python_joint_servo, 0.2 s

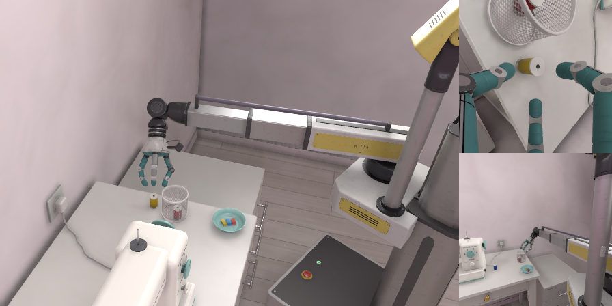R joints -33 174 184 44 -97 -37, 606 558 835, -47 52 -71, 39 85 36, 55, tips 0 -35 147, 31 18 147, -30 18 147. Torso joints 530. Camera -318 1401 1893, 48 -65 -59, -76 -64 8
arm.servo_j([-0.570, 0.174, 0.184, 0.771, -1.688, -0.653])
arm.gripper.move(0.055)
arm.move_thumb(0.000, -0.035, 0.147)
arm.move_index(0.031, 0.018, 0.147)
arm.move_middle(-0.030, 0.018, 0.147)
torso.move(0.530)

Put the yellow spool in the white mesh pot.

arm.servo_j([-0.632, 0.171, 0.181, 0.644, -1.635, -0.618])
arm.gripper.move(0.047)
arm.move_thumb(0.000, -0.030, 0.147)
arm.move_index(0.026, 0.015, 0.147)
arm.move_middle(-0.025, 0.015, 0.147)
